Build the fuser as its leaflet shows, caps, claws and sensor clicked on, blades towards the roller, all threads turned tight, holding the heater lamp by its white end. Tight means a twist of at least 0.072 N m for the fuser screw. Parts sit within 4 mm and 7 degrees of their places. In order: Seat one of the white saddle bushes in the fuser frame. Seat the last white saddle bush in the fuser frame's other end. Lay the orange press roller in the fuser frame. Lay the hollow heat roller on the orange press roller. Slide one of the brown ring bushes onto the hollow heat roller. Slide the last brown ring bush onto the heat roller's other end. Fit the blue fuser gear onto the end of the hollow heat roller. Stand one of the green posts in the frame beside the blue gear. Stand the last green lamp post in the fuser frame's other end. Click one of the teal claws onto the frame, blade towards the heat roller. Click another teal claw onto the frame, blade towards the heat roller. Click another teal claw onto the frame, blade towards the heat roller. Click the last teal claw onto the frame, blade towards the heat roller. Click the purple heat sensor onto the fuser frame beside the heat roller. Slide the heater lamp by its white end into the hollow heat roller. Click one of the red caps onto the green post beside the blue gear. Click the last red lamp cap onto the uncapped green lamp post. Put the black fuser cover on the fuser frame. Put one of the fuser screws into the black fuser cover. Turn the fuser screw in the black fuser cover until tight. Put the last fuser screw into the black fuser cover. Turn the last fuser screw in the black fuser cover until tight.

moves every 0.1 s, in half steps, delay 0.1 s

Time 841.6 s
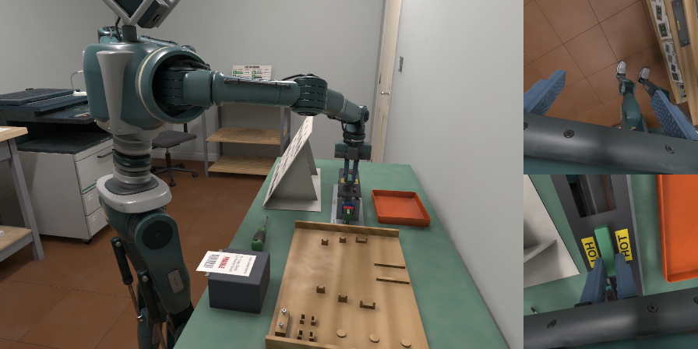C520 R571608525498600499597501478013e527530470 L424567628500600500563500422110e350498627

hold
hold
R500502502
R498508502498500500500
R498512502
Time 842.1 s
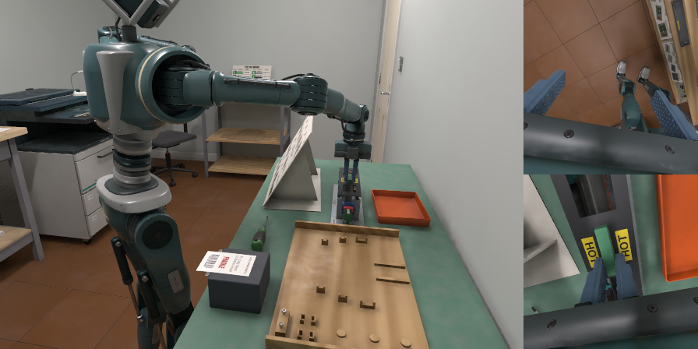C520 R571608525498600499597501477013e527530470 L424567628500600500563500422110e350498627

R498512500
R500510500
R500508500
R500506500
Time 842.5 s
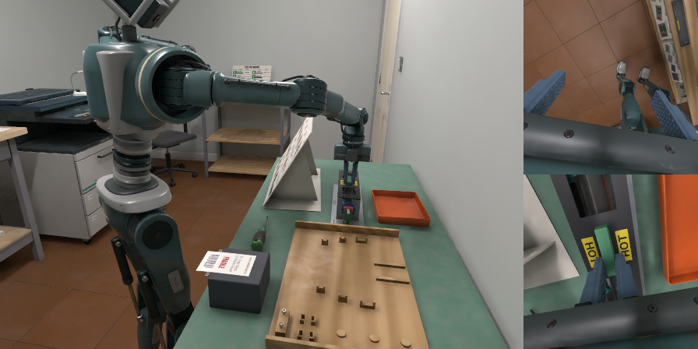C520 R571610526498600498597501478013e527531471 L424567628500600500563500422110e350498627

hold
hold
hold
R498494500
R498486500
